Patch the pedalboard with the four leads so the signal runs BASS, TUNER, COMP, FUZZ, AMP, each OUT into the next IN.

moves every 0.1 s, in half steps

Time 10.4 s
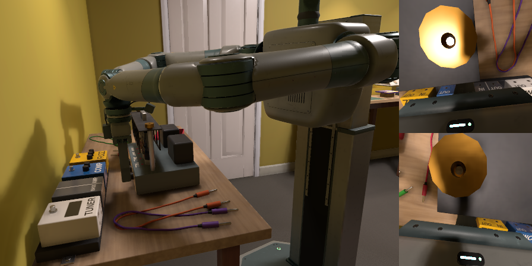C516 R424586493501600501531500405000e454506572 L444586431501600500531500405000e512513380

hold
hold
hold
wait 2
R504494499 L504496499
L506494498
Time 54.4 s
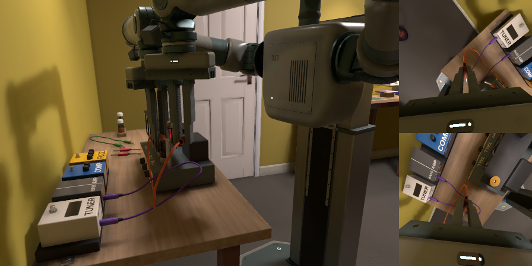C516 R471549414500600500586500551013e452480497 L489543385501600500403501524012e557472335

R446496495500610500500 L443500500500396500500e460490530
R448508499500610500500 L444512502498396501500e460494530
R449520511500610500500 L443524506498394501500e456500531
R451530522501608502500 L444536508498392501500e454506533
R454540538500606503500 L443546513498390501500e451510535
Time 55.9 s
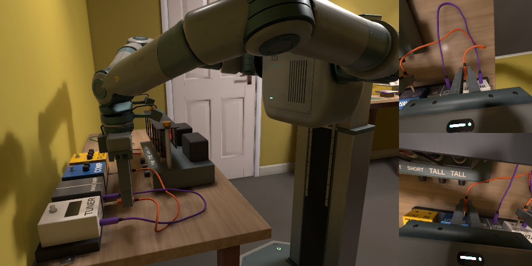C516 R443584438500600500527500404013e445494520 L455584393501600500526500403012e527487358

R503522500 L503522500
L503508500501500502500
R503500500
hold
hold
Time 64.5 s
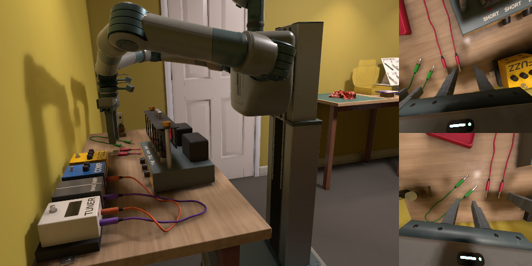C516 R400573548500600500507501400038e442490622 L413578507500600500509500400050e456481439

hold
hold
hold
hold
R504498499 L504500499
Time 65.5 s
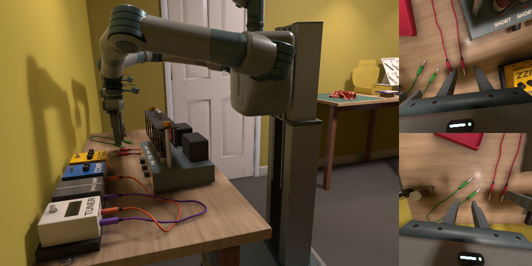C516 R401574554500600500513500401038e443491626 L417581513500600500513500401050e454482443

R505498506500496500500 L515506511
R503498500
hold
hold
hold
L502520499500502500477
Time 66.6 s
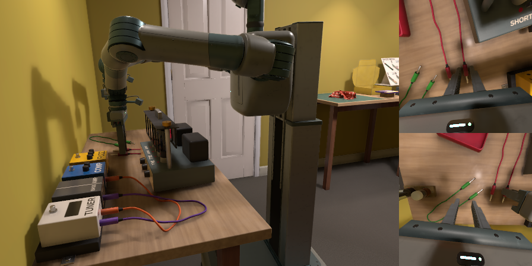C516 R401574555500600500514500401038e444491627 L419593515500600500513500401027e452489446

hold
L503506497500500500500
hold
L503500497500500500473
hold
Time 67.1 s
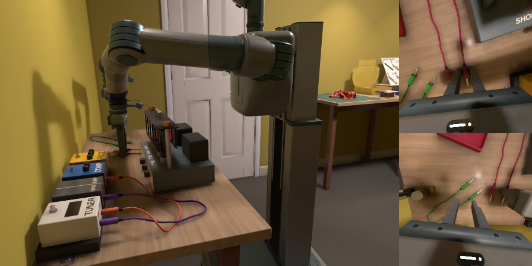C516 R401574555500600500515500401038e444491627 L419596515500600500513500401015e452490446

L502498499
hold
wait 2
L502476499
R505498496500500500506 L503450495500498500500
R513502481 L506422479500490500500
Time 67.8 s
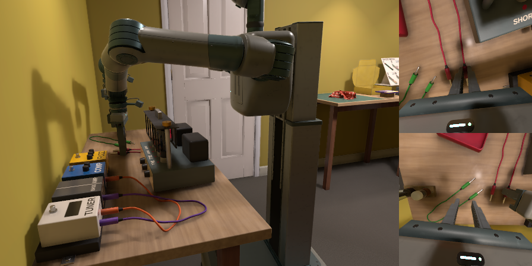C516 R401574555500600500514500401039e444491627 L419593515500600500513500401012e453489446

R524510460500500500511 L513408456500478500500e521440454
R541520430 L524410426500460500500e534428428
R553528407 L538418401502446499500e544428409
R559530399 L552434394502442499500
R556530404 L562446402502446499500
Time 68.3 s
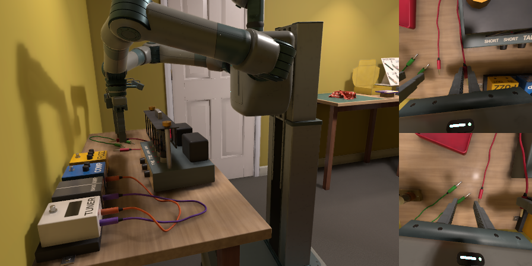C516 R409578541500600500514500401050e440492618 L424576500500600501541501409012e460474430

R547524422e480508439 L559460420499456498500
R535518442e485508450 L548472439499466498500
R522510466 L530484464499480498500
hold
hold
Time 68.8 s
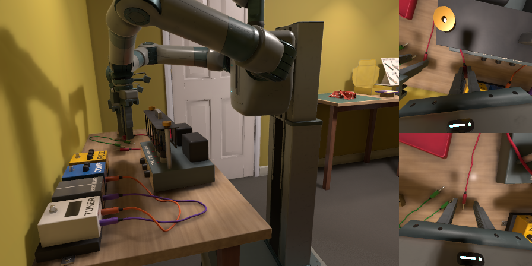C516 R416582529500600500514500401050e437494609 L433570488500600501561501420012e468467418

R503498500 L503498500
hold
hold
hold
R503522503500498500477
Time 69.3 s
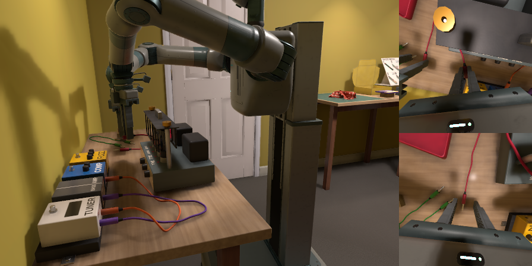C516 R417582529500600500515500401049e437494609 L433570488500600501561500420012e468467418

R502546506
R502564509
R501562507
R501550504
R503536500
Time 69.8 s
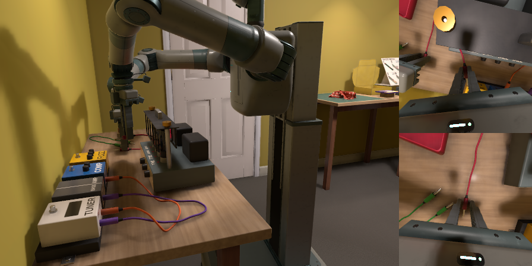C516 R416594530500600500515500401027e436501609 L433570488500600501561500420012e468467418

R503520500
hold
hold
R501500502501500502473
hold
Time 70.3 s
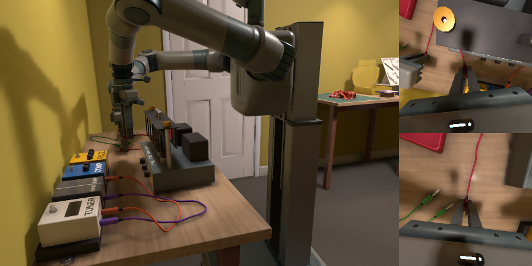C516 R417596530500600500515500401013e436503609 L433570488500600501561500420012e468467418

hold
R501500502500500500500
hold
hold
R503474500e500482497
R502448496500500500500e500470497 L502498496497500500500
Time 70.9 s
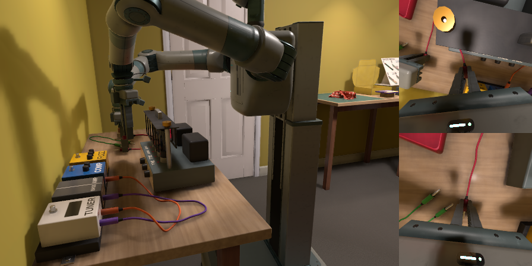C516 R417596530500600500515500401012e436502609 L433570488500600501561500420012e468467418

R508414478500498500500e500450487 L505500475497506500500
R514398454499496498500e497444468 L511502447498514501500
R523400421500492500500 L519510407500526500500
R528412393500490500500 L523514374500534500500e557524396
R534438375500488500500 L526520353500540500500e570528384
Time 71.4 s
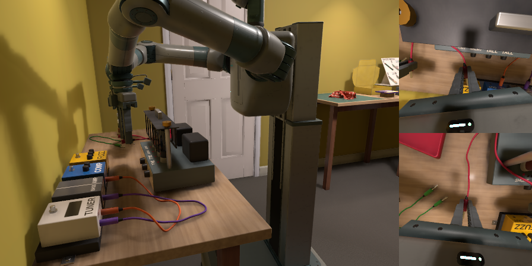C516 R419577519500600500519500402012e436491601 L435571475500600500550500414012e474469407

R535462373500488500500 L528526349500542500500e577532386
R532488388500488500500 L525540370499536498500e566548404
R524504413 L519556398497528500500e548568424
R515508449 L514566439497518500500e523572452
R508506478497498500500 L507562471
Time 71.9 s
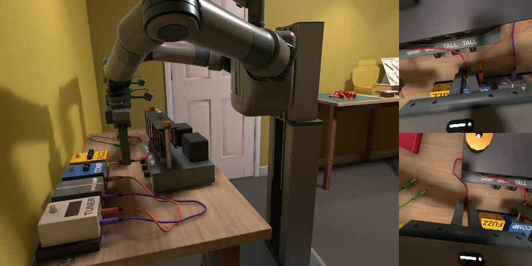C516 R425573497500600501526501403012e435489580 L440581449500600500528500404012e487480387

L503542495
L501522502
hold
hold
L501498502
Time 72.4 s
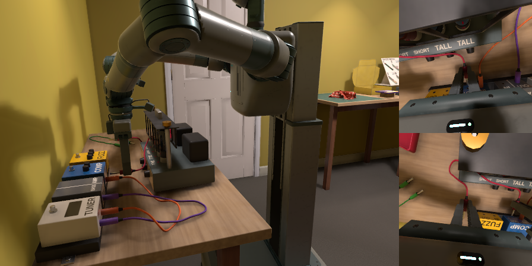C516 R426574496500600499526499404012e435490580 L440587448500600499527499404012e487484387

hold
hold
hold
hold
R503498503 L503498503
R501498504 L501498504
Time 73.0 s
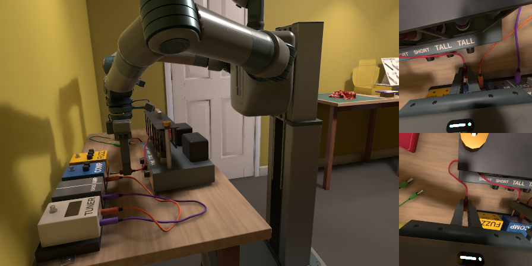C516 R426574496500600500526500404012e435490580 L440587448500600499527500404012e487484387

hold
R501498504 L501496504
hold
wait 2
L497498500
L493498498
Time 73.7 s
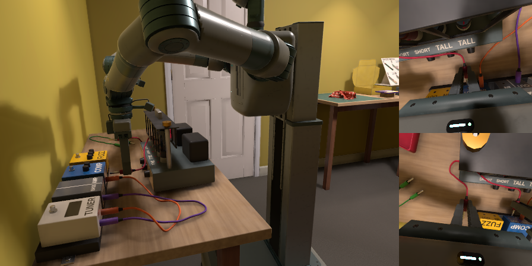C516 R426574497500600500526500404012e435490580 L440587448500600499527500404012e487484387

L490498498
L490498498501502502500
L489498499
L489498499
L489496499500500500500
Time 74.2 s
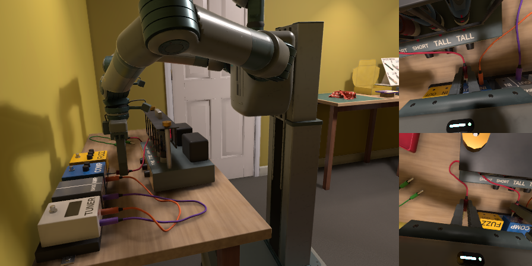C516 R425574497500600500526500404012e435490580 L437587448500600500526500403012e487485387

L489496499
hold
L496498501
hold
L501498502
hold
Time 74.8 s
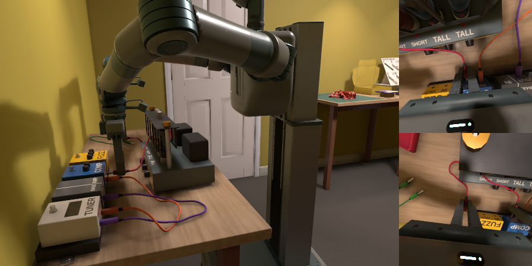C516 R426574497500600500526500404012e435490580 L436587447500600500526500403012e486485387

hold
L492498499
L483498498
L476498496
L472498495
L472498495
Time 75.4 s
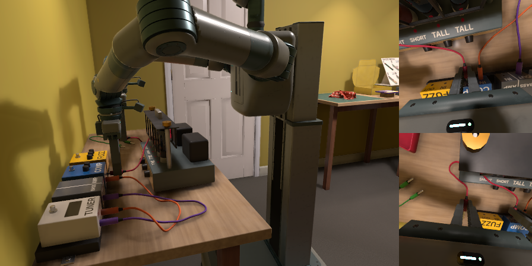C516 R426574497500600500526500404012e435490580 L433587446501600500526500403012e485485388

L469498494
L472498495e487498513
L476498496
L479500497
hold
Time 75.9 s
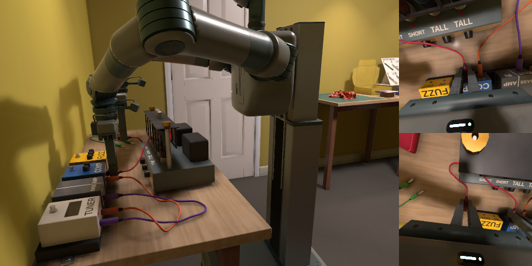C516 R426573497500600499526500404012e435490580 L431587446501600500526500403012e484485390

L489500499
L496500501
L498500501
hold
hold
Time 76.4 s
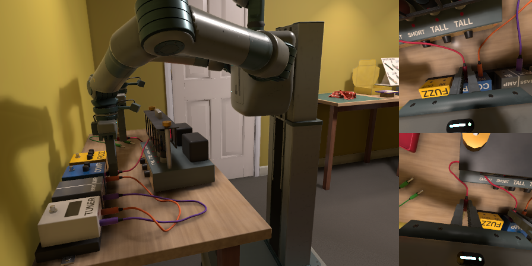C516 R425574497500600500526500404012e435490580 L431587446501600500526500404012e484485389

hold
L501498502500500500500
hold
hold
hold
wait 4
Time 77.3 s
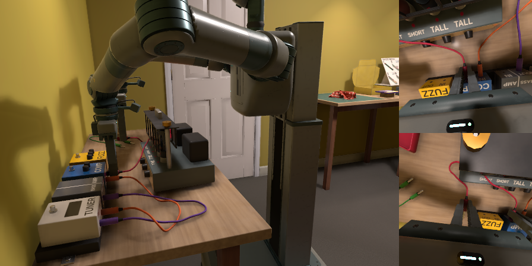C516 R425574497500600500526500404012e435490580 L431587446500600500526500404012e484485389

L503498503500500500517
hold
hold
hold
L501492502
R503498503501500502500 L498476501
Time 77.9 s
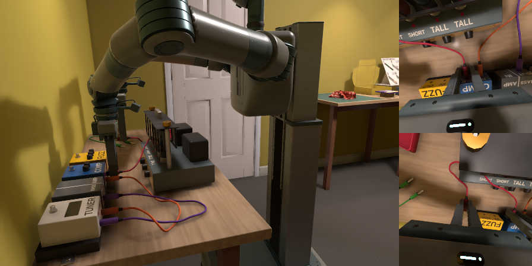C516 R425574497500600500526500404012e435490580 L431587446501600500526500404029e484485389

R504498499 L499456498
R510496481 L508436485
R520496455 L521428469
R530496420 L538434442e561476455
R538500393 L551448424e576482445
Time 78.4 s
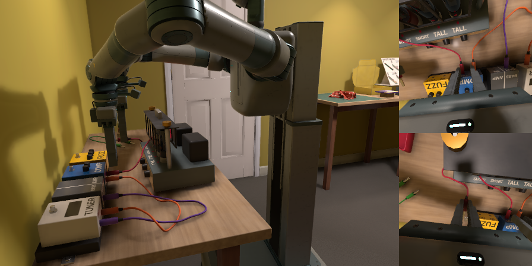C516 R428574490500600500526500404012e435490573 L433575441500600500526500404029e491480384

R541504377 L559458412500500500500e587494438
R538514377 L559464415e586502441
R529534403 L546470433e568504457
R520554434 L531478456e545502473
R511562470 L517488480
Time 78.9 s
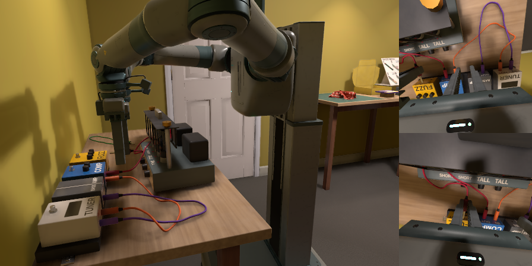C516 R435579467500600501526501404012e439495551 L444568425500600501526501404029e508479373

R505554491
R502534499
R501516502
R501504502 L503498500
hold
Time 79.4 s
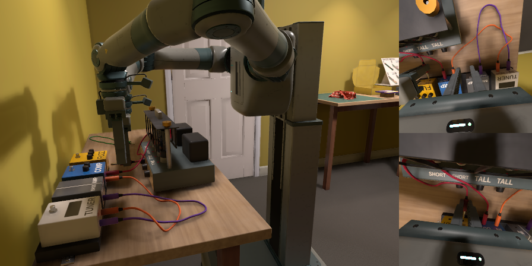C516 R436586466500600500526500404012e440500549 L445567424500600500526500403029e509479373

hold
hold
R497500500
R493500498
R490500498
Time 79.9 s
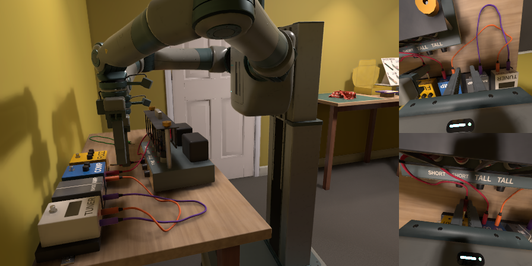C516 R435587465500600500526500404012e440500548 L445567424500600500526500404029e509479373

R489500499
R489498499
R487498497
R487498497
R489498499
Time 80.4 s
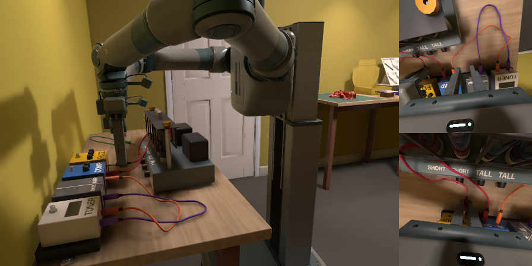C516 R432587465500600500526501404012e440501547 L445567424500600500526500403029e509479373

R490498500
R496498501
hold
hold
hold
R492498499
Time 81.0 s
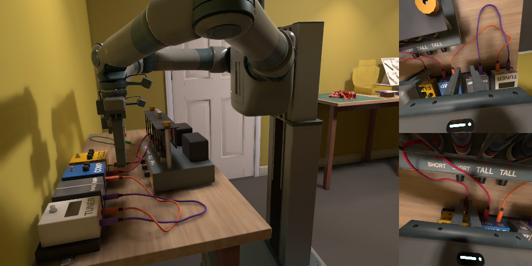C516 R431587464500600500526500404012e440501547 L445567424500600500526500403029e509479373

R483498498
R476498496
R475498495
R475498495e506506485
R472500495498500501500e505504488
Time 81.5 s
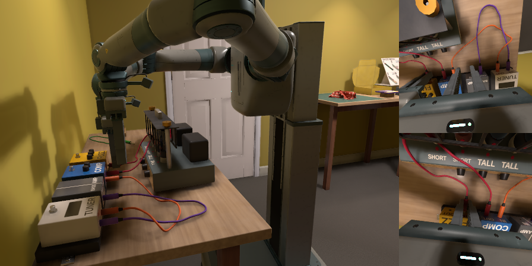C516 R427587463501600501526500404012e441502545 L445567424500600500526500403029e509479373

R475500495e504504483
R479500497
R479500497
hold
R489500499
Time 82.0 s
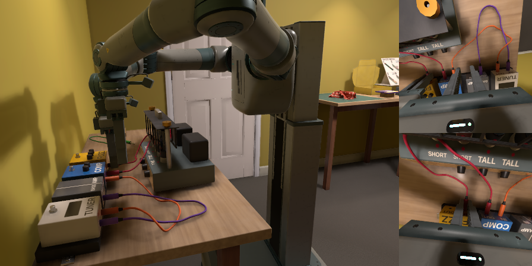C516 R426587463501600501527500404012e442502544 L445567424500600500526500403029e509479373

R496500501
R498500501
hold
hold
hold
